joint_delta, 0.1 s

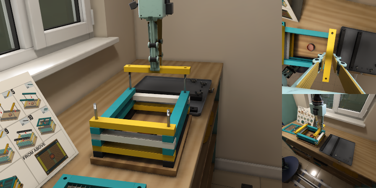R joints 18 36 109 0 35 -50, 719 -230 232, 0 0 -100, 53 -85 0, 29. Torso joints 252. Base. Camera 31 433 492, 71 -60 -37, -66 -75 -5

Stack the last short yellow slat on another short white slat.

R500504502500494500483
